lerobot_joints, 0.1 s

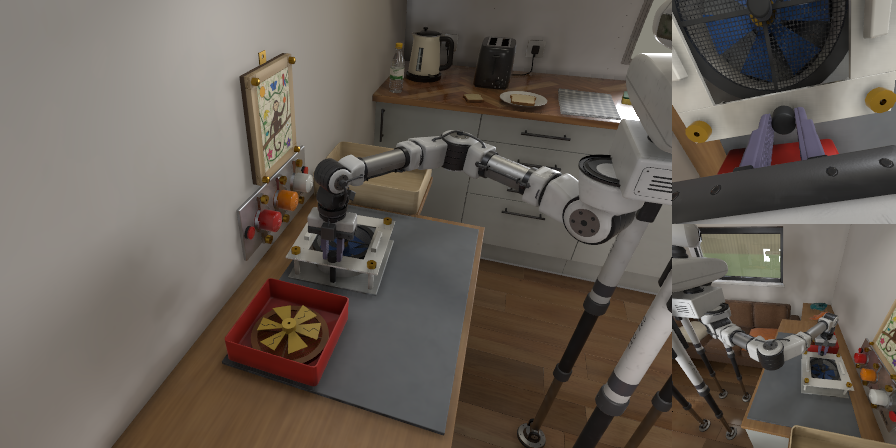R joints 34 93 -87 88 -88 93 -40, 797 103 105, 1 0 -100, -100 -9 -1, 25. Torso joints 587. Base. Camera 487 916 798, 29 -77 -57, -94 -34 0
{"j1.pos": 33.6, "j2.pos": 92.8, "j3.pos": -86.9, "j4.pos": 88.3, "j5.pos": -87.8, "j6.pos": 93.0, "j7.pos": -40.1, "grip.pos": 23, "t1.pos": 586.7, "forward.pos": 0.0, "left.pos": 0.0, "turn_left.pos": 0.0}

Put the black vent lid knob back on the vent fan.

{"j1.pos": 33.6, "j2.pos": 92.6, "j3.pos": -87.1, "j4.pos": 88.3, "j5.pos": -88.0, "j6.pos": 92.8, "j7.pos": -40.1, "grip.pos": 0, "t1.pos": 586.7, "forward.pos": -0.1, "left.pos": -0.1, "turn_left.pos": 0.0}
